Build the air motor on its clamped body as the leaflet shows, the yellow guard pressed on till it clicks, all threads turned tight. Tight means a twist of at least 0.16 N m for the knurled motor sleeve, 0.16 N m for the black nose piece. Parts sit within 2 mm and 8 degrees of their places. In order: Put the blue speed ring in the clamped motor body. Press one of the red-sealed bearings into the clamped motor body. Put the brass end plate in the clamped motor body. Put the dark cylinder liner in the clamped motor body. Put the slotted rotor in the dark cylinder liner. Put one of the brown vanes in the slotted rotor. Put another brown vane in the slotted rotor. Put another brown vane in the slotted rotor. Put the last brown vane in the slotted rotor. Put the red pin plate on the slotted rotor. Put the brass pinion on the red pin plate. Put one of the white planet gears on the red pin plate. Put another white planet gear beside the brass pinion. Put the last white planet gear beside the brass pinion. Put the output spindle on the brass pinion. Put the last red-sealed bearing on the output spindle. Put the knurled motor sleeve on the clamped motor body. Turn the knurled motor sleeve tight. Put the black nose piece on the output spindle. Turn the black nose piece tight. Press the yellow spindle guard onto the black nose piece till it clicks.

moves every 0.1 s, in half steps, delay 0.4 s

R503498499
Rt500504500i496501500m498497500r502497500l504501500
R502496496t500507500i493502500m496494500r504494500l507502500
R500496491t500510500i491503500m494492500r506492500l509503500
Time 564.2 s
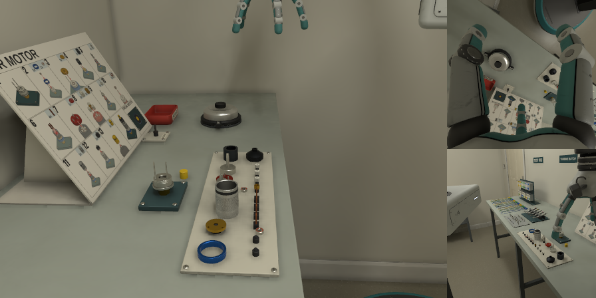C523 R524526497500600500458500409158t500410647i585472647m553573647r447573647l415472647e587394458

R497498480t500510500i490503500m494492500r506492500l510503500
R495502463t500509500i490503500m494492500r506492500l510503500
R493508449500502500500t500506500i490504500m494491500r506491500l510504500
R489512435t500505500i490504500m494491500r506491500l510504500
R486516424499502502500t500505500i490504500m494491500r506491500l510504500
R484518419499502502500t500507500i490503500m493491500r507491500l510503500
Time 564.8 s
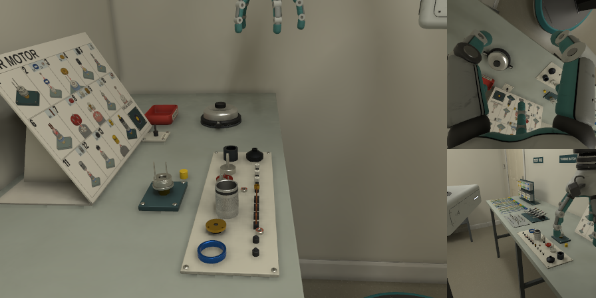C523 R523526495500600500458500409143t500421647i575475647m547564647r453564647l425475647e587394457

R488520416500504500500t500507500i489503500m493491500r507491500l511503500
R485520417t500508500i489503500m493491500r507491500l511503500
R486518416497502501500t500508500i489503500m493491500r507491500l511503500
R486518416497502501500t500509500i489504500m493491500r507491500l511504500
R485520417t500509500i489504500m493491500r507491500l511504500
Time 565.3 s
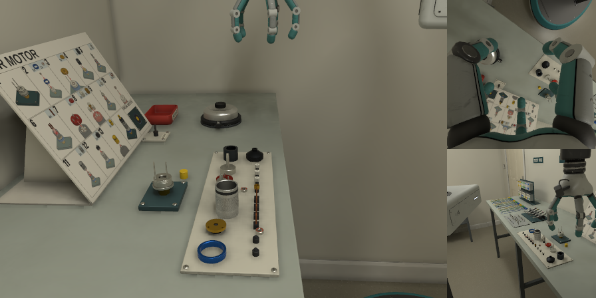C523 R519530477500600500457500410115t500431647i560481647m538551647r462551647l440481647e585394451

R485520417500502500500t500509500i489504500m493490500r507490500l511504500
R485520417499504502500t500510500i489504500m493490500r507490500l511504500
R486520416t500510500i494502500m497495500r503495500l506502500
R487520418497502501500t500511500i494502500m497495500r503495500l506502500
R485522417t500511499
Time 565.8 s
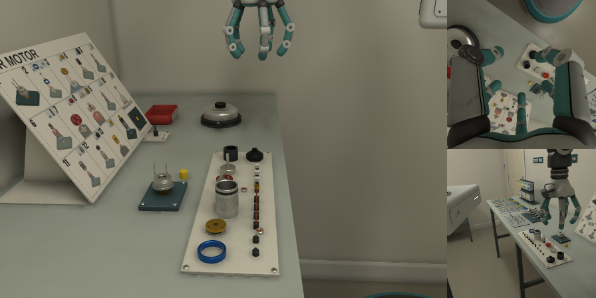C523 R514536454500600500455501411084t500444647i545486647m527538647r473538647l455486647e580395444

R484524416500502500500t500502499i497501499m498498499r502498499l503501499
R485526417500502500500t500511497i484505494m490486494r510486494l516505494
R485526417499502502500t500502501i499500500m499500500r501500500l501500500
R485526417497504501500t500503501m501502501r499502501
R487528418t500503500i499500500m500499500r500499500l501500500
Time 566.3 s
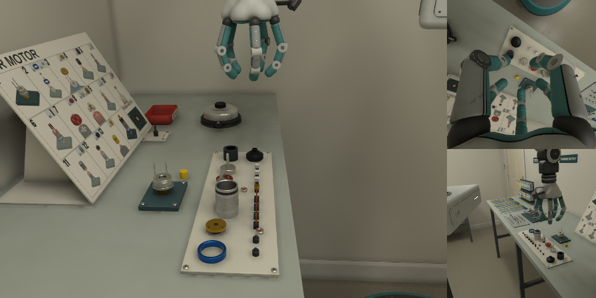C523 R510542432500600500453500412058t500460647i534489647m521529647r479529647l466489647e573399435

R485530417t500501500i504499501m502503501r498503501l496499501
R485530417499502502500
R485532417
R485536417499502502500
R485538417499504502500
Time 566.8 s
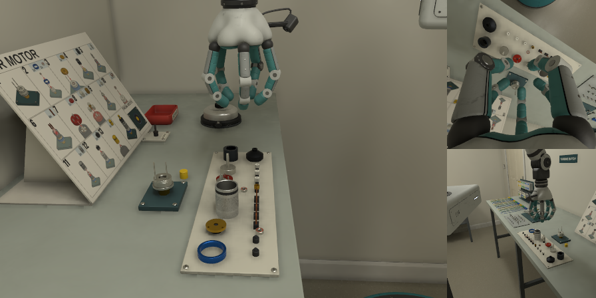C523 R505549409500600500450501413049t500465647i529490646m518525646r482525646l471490646e565406424

R485540417
R485542417498502499500
R485546417498502499500
R486546424
R490544434499502502500
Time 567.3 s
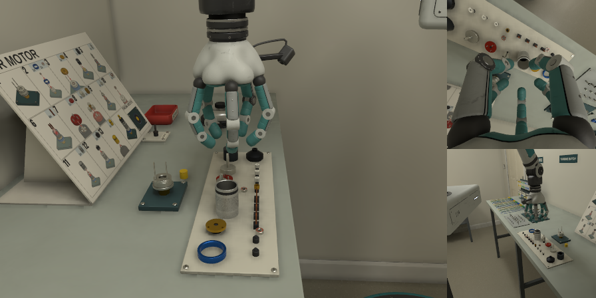C523 R500559386500600501448500414051t500466647i532490647m519527647r481527647l468490647e558416411

R493542446
R496540461
R496536478
R498534490
R502524496
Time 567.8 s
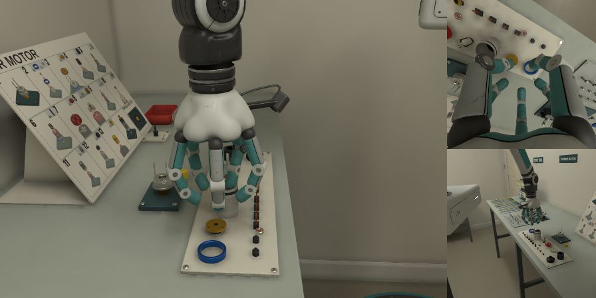C523 R496572365501600501447501415052t500466647i532490647m519527647r480527647l468490647e552431399

R503510499
hold
hold
hold
hold
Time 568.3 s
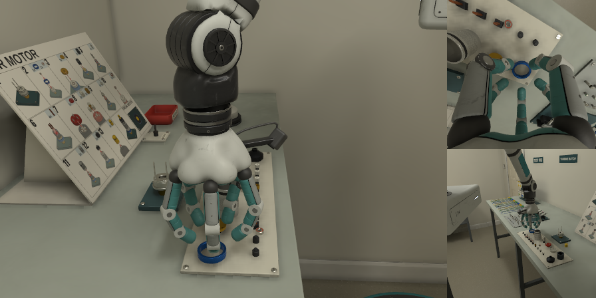C523 R494582359500600500446500416052t500466647i532490647m519527647r480527647l468490647e550440394

R504496502
R505494503
hold
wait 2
R498516499
R495532497
